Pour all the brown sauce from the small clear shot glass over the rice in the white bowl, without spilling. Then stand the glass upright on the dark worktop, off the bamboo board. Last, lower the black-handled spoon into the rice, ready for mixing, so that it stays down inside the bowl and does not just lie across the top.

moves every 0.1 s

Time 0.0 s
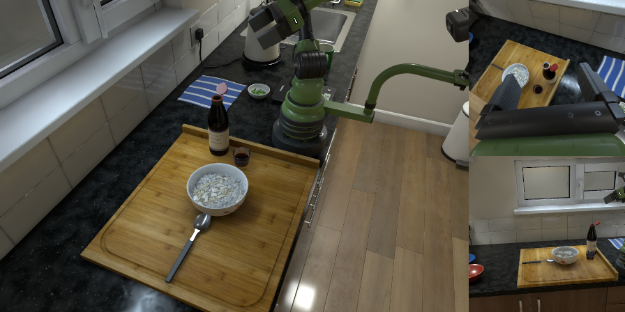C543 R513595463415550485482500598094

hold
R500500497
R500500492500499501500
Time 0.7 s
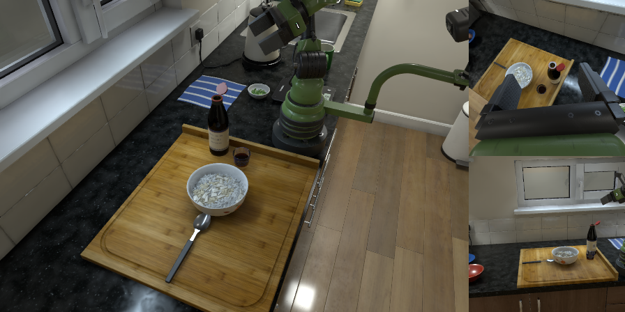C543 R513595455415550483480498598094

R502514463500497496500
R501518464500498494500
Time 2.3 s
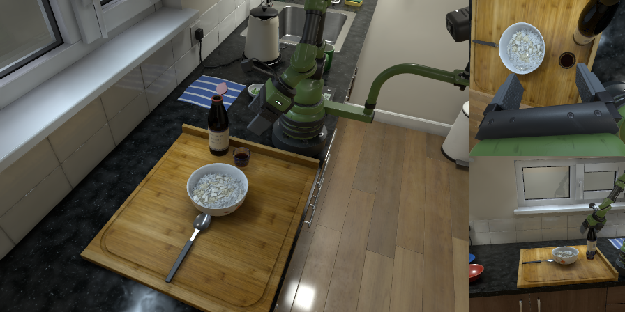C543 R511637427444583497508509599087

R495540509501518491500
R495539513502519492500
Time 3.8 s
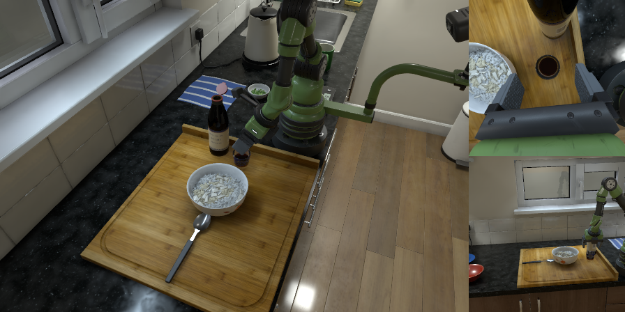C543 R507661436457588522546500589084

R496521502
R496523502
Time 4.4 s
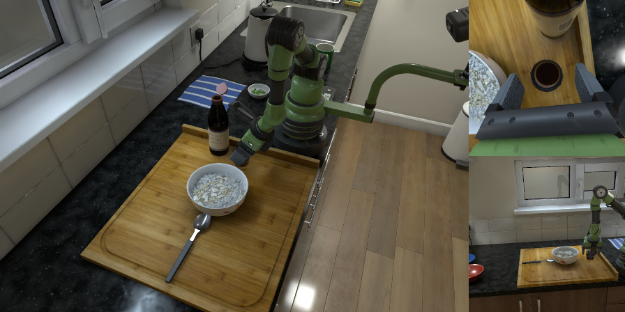C543 R505672437457588523546500589084

R497519502
R498513501
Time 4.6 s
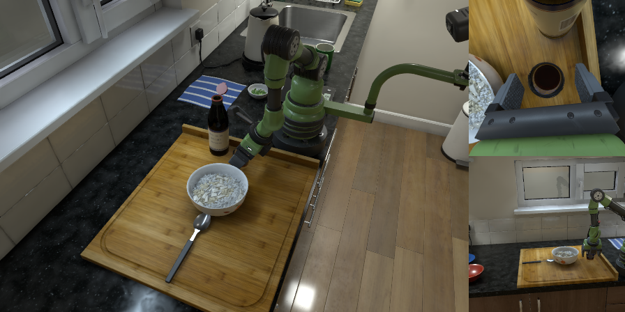C543 R504676437457588523546500589084

R499507501
hold
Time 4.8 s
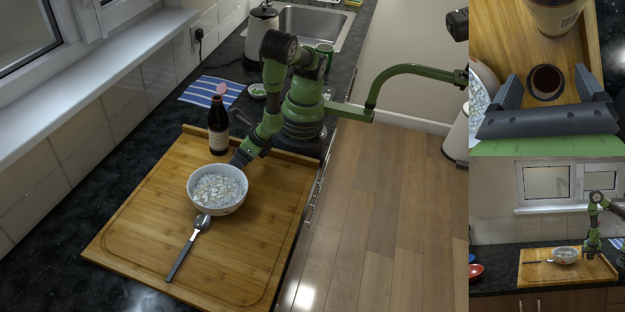C543 R504678438457588522546500589084

hold
R500500500500501500495
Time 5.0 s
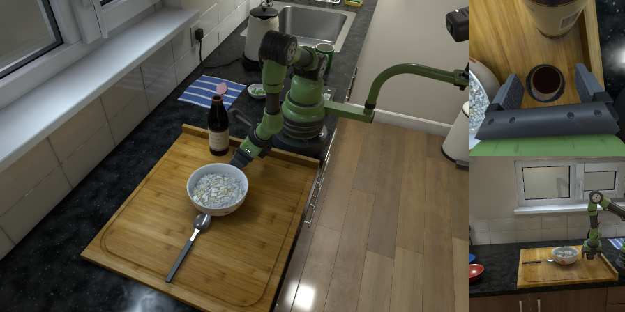C543 R504678438457588522546500589084

hold
R500500499500500500495
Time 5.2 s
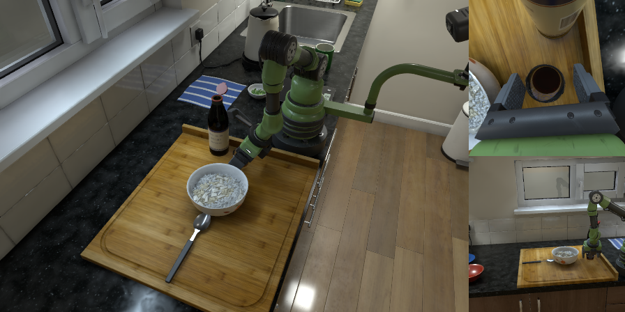C543 R504678438458588523547500588079

hold
R500500500500500500495
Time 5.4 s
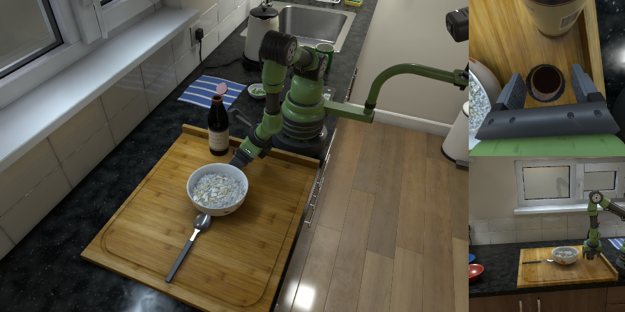C543 R504678438458588523547500588074

hold
R500500500500500500495
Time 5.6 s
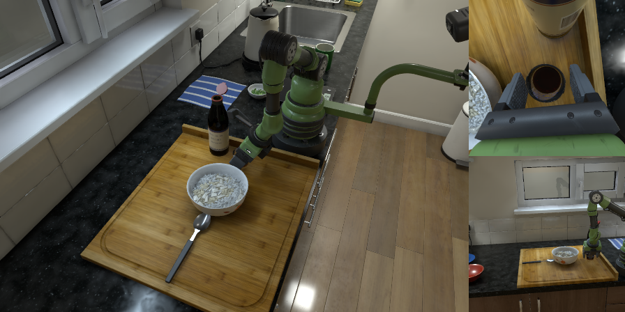C543 R504678438458588523547500588069

R500500500
R500500500500500500495
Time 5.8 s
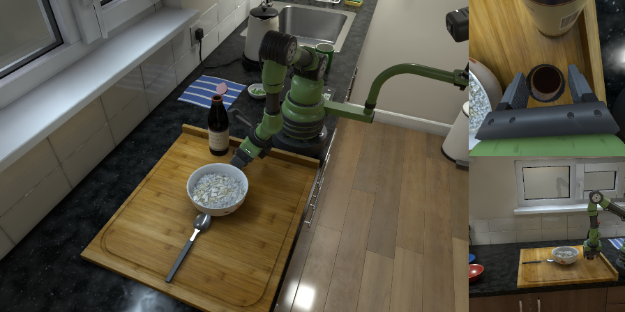C543 R504678438458588523547500588064

hold
R500500500500500500495
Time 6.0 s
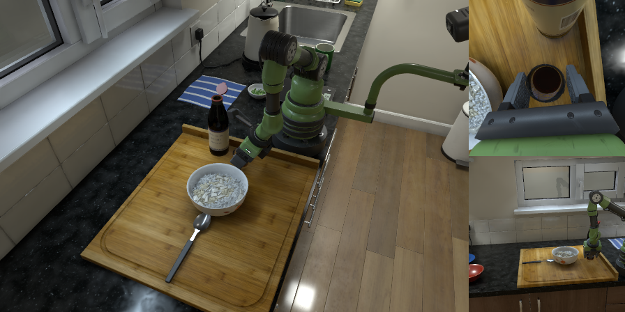C543 R504678438458588523547500588059

hold
R500500500500500500495
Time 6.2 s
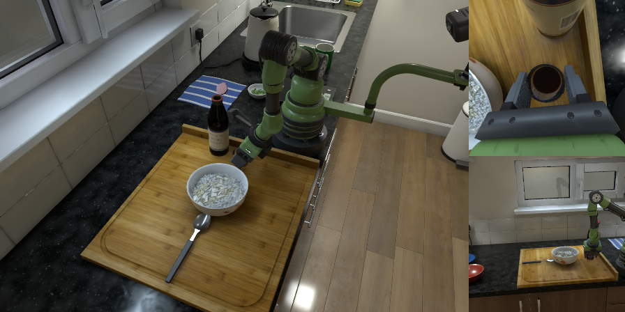C543 R504678438458588523547500588054

hold
R500500500500500500495
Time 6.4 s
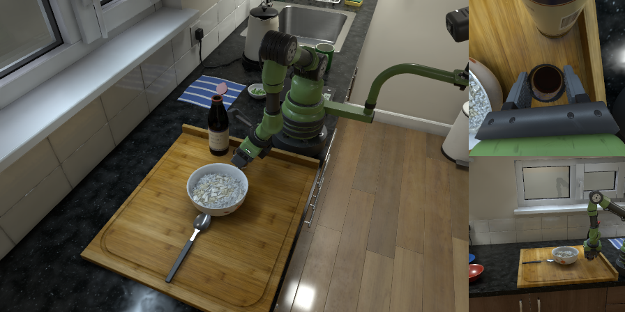C543 R504678438458588523547500588052

hold
hold
hold
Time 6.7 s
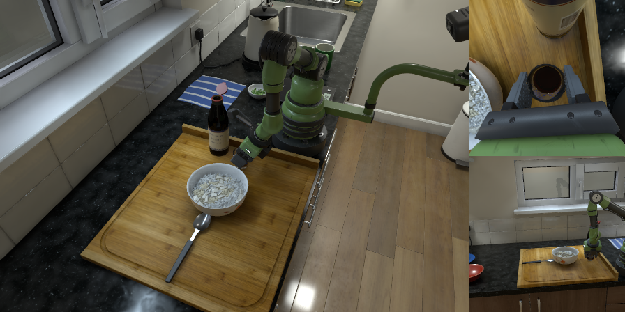C543 R504678438458588523547500588052

R500497500
R500493500
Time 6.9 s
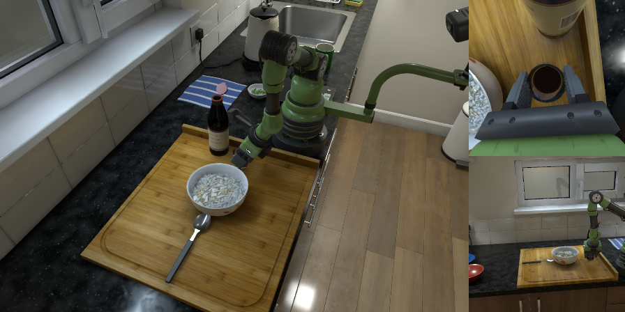C543 R504678438458588523547500589052

R500486500
R500481500500501500500
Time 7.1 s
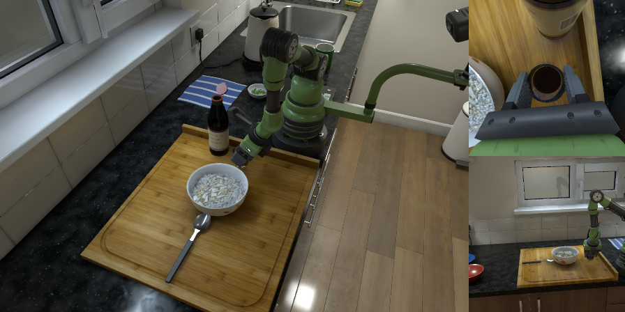C543 R504676438458588523547500588052

R499478498
R499478496500502500500
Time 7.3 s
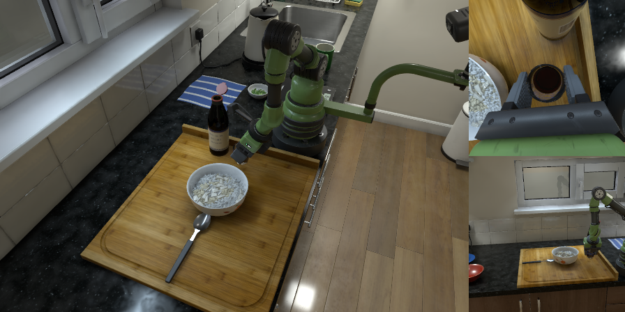C543 R504673437458588523547500588052

R498481494
R497483492500502500500
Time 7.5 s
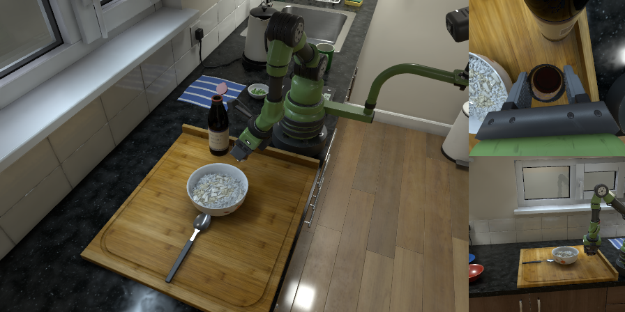C543 R503669437458588523548500588052

R497485490500502500500
R496486488
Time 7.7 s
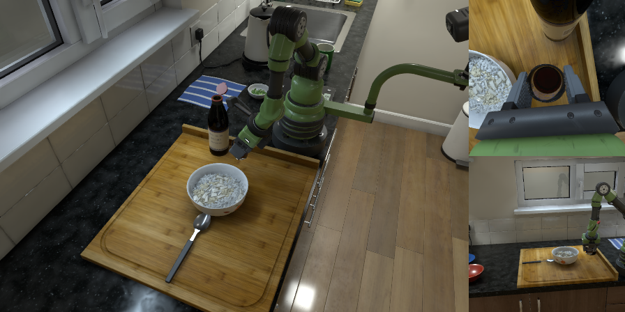C543 R503666435458588524549500587052

R496487486500502500500
R495488485500502500500
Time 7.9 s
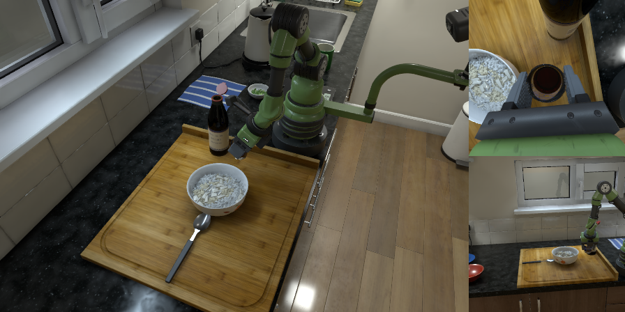C543 R502664433459588524550500587052

R494488482500503500500
R493488480500503501500
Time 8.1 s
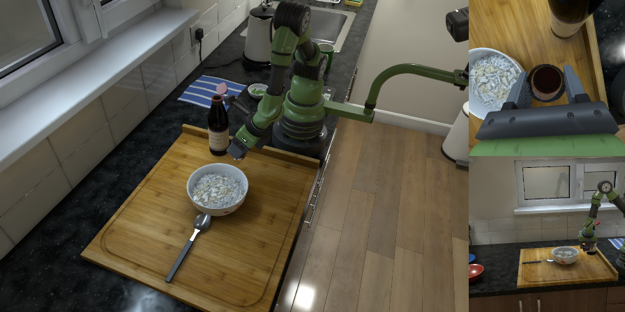C543 R501662430459588525551500586052

R492489477500503500500
R492491475500503500500
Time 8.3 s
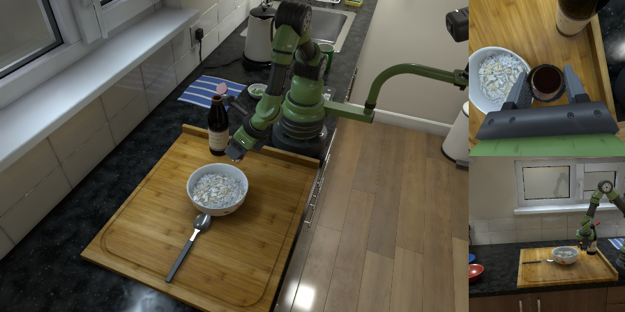C543 R500660426459588526553500585052

R492494473500504500500
R492496473500504500500
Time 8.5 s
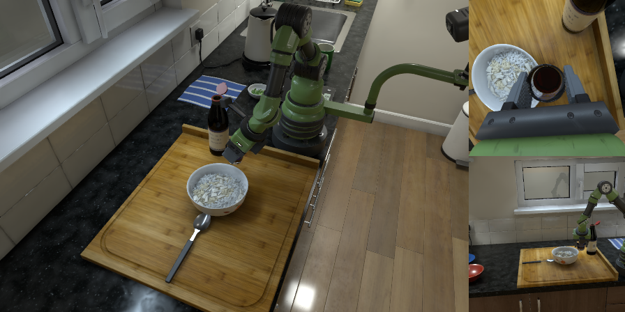C543 R499659422460588527555500584052

R492498474499504500500
R493499475499503499500
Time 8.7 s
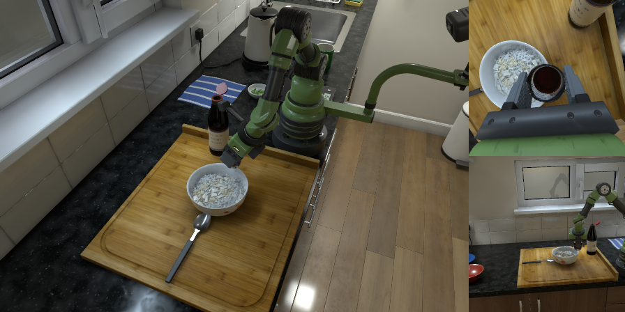C543 R497659417461588528557499582052

R494499478499503498500
R494499481498503497500
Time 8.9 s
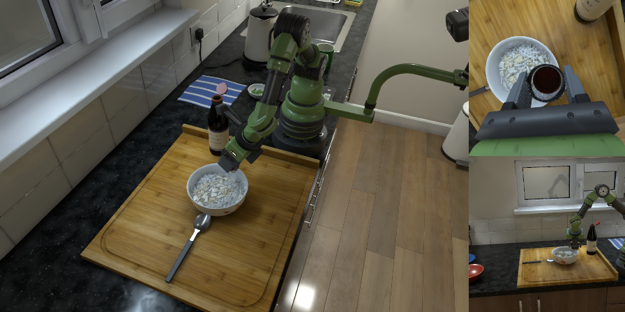C543 R496658413462588528559499581052

R496499486
R497500490
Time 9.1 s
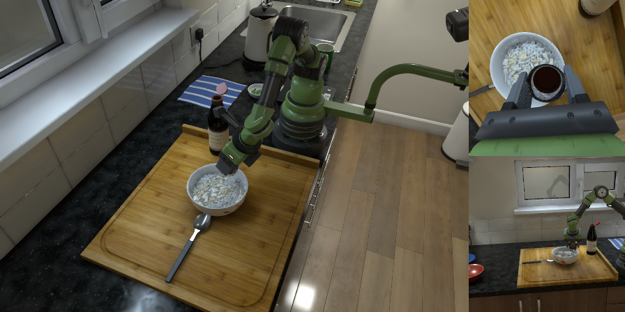C543 R495658411464589528560499580052

R499500495499501499500
hold
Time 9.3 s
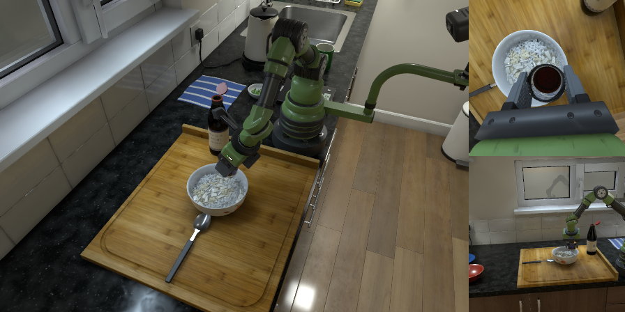C543 R495658409465589527560499580052

hold
hold
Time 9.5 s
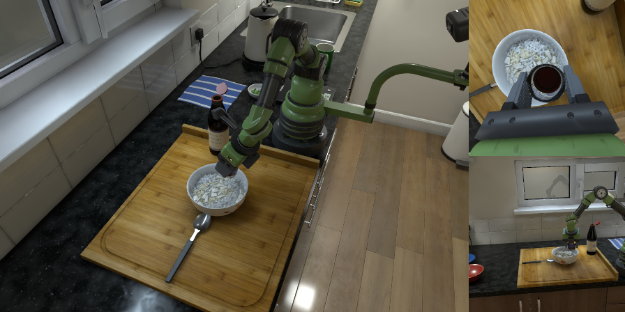C543 R495658409465590527561499580052

R499499497500500499500
R498499493499501498500
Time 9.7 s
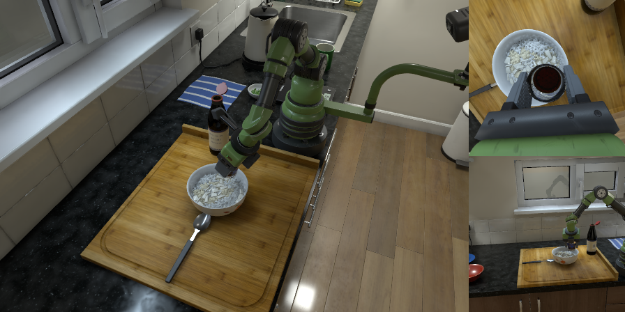C543 R495658409465590527561499580052

R497499487497502495500
R496500483495504492500
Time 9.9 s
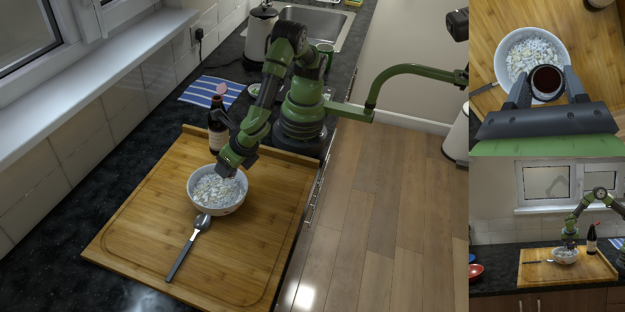C543 R495658407468591527561499579052

R496500481493505488500
R496500481492505486500
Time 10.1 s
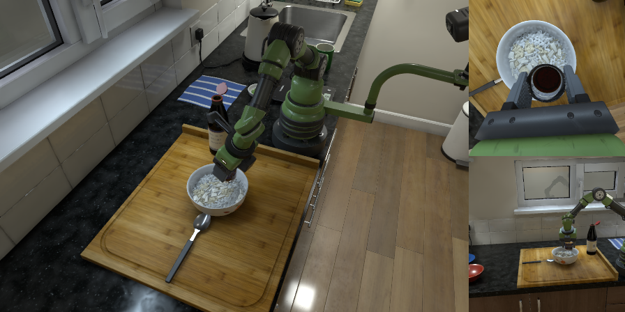C543 R494658404474593524564498577052

R497500484490505483500
R498500487488505482500
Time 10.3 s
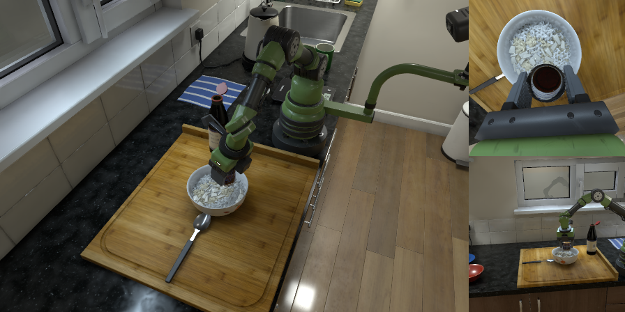C543 R493658401484597520565495575052

R500500492487505481500
R500500495487505481500
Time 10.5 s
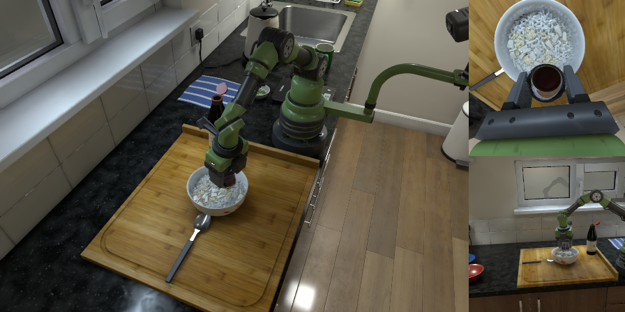C543 R493658399495599513567494574052

R501500497488505482500
R500500498488504483500
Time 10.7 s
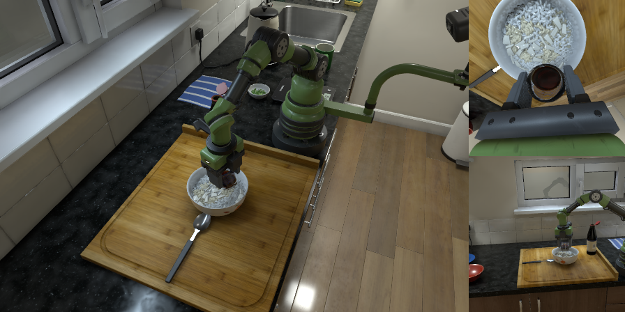C543 R493658399507600506568491572052

R500500498488504484500
R500500499489504485500
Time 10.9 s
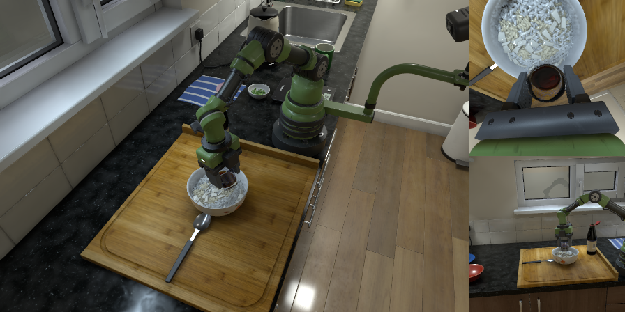C543 R493658399516599499569490572052

R500501499489504486500
R500501500490503486500
